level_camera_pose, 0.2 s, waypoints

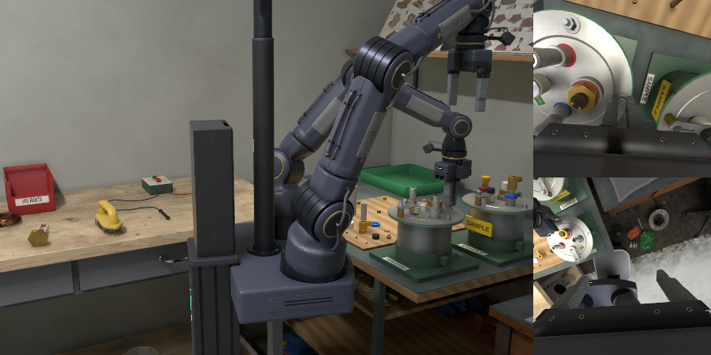R 455 160 1314, 0 100 0, 20 0 -98, 110. L 529 478 1594, -1 100 1, 83 0 56, 12. Base. Camera 655, 0 25 97, 100 1 0
R614540578500600500520500402110 L632620649499600501583500556012 B500500500

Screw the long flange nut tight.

L632620648500600500600500509000
